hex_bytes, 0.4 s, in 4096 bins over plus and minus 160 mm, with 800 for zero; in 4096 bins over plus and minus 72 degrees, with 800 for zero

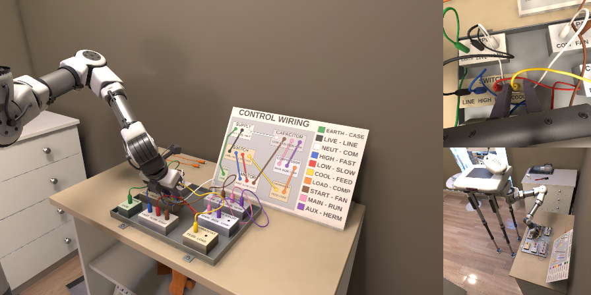R -150 503 817, 22 87 44, 89 0 -45, 23. Base. Camera 560, 0 39 92, 100 -1 0

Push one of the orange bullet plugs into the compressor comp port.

96E7D94638257C27BAAD4800800800
